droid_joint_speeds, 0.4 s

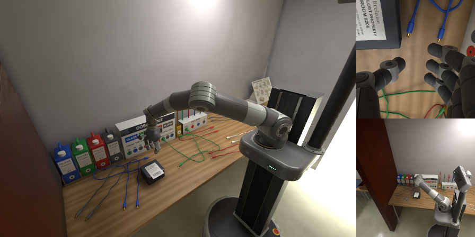R joints 22 62 -48 84 34 61 -8, 448 -520 141, 0 -9 -100, -2 -100 9, 35, tips 0 -30 176, 30 28 178, 0 29 178, -30 28 178. Torso joints 862. Base. Camera 800 276 841, -50 -72 -48, -82 58 -1

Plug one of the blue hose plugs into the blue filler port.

[0.20, 0.23, 0.03, -0.43, -0.04, 0.10, 0.07, 0.76, 0.000, 0.000, 0.000, 0.000, 0.000, 0.000, 0.000, 0.000, 0.000, 0.000, 0.000, 0.000, 0.000, 0.000, 0.000, 0.000]
